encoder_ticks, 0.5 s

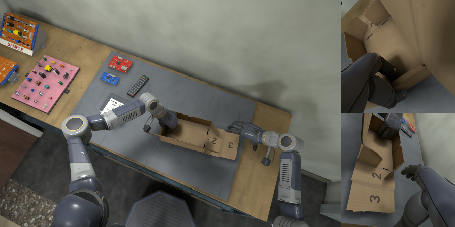R joints 45 64 -67 65 94 -78 -63, 564 -206 982, 2 9 -100, 28 95 9, 96, tips 15 -25 116, 22 118 117, 4 119 117, -12 120 114, -28 115 94. L joints 38 75 -100 69 104 -59 -61, 522 146 893, -1 16 -99, -8 98 16, 5, tips 15 -29 125, 24 -49 125, 6 -49 123, -10 -44 55, -22 -42 51. Torso joints 642. Base. Camera 196 -1 1949, 35 14 -93, 37 -93 0
2565,2780,1290,2789,3117,1162,1333,96,15,-25,116,22,118,117,4,119,117,-12,120,114,-28,115,94,2483,2901,908,2836,3231,1371,1349,5,15,-29,125,24,-49,125,6,-49,123,-10,-44,55,-22,-42,51,642,0,0,2048

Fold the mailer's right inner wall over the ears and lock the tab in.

2566,2780,1290,2791,3117,1162,1334,96,14,-25,115,21,118,117,4,119,117,-12,119,114,-28,116,93,2483,2902,910,2838,3228,1368,1353,0,17,-48,119,21,-42,122,6,-46,122,-10,-44,56,-21,-41,52,642,0,0,2048
